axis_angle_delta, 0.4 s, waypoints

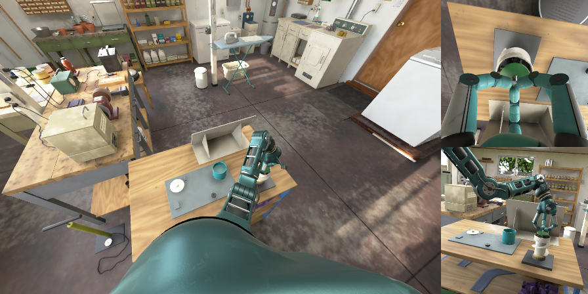R 448 -364 1017, 0 0 -100, 24 97 0, 10, tips 0 -13 135, 12 7 134, -11 6 136. Base. Camera 100 -17 1713, 61 -16 -78, -26 -97 0

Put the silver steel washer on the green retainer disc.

position: 0.0 0.0 -1.4; rotation: 0.87 0.50 0.00 0.5; gripper: 0.2; thumb: 0.0 0.2 0.0; index: -0.3 -0.2 0.0; middle: 0.5 -0.3 -0.3
base: 0.0 0.0 0.0
